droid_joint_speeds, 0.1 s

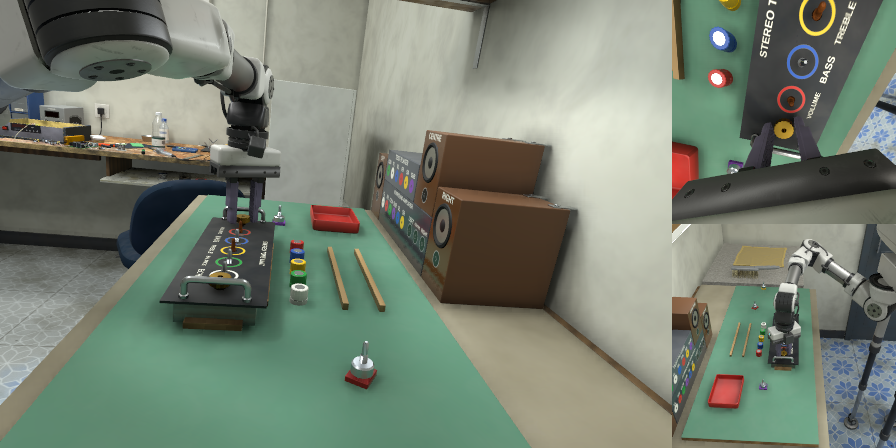R joints 48 111 -86 120 -70 83 143, 635 104 66, 0 0 -100, -95 -32 0, 29. Torso joints 571. Base. Camera 579 -616 272, 29 92 -27, 95 -27 12

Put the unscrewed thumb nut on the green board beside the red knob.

[-0.03, -0.23, 0.10, 0.00, -0.15, 0.20, 0.99, 0.74, 0.007, 0.000, 0.000, 0.00]
